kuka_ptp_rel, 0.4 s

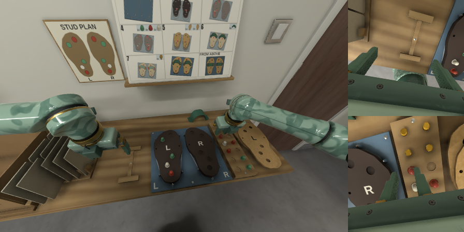R joints 78 48 -77 103 94 -95 -106, 547 -234 58, 25 4 -97, 14 -99 -1, 32. L joints 109 59 -100 137 -128 101 56, 386 221 138, 14 1 -99, 15 -99 1, 110. Torso joints 275. Base. Head 0 43. Camera 175 0 508, 74 0 -68, 0 -100 0

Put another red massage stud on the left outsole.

R: PTP_REL {A1 -0.69, A2 1.19, A3 0.38, A4 -0.35, A5 -0.34, A6 1.03, A7 -1.88}
L: GRIP(110.0)
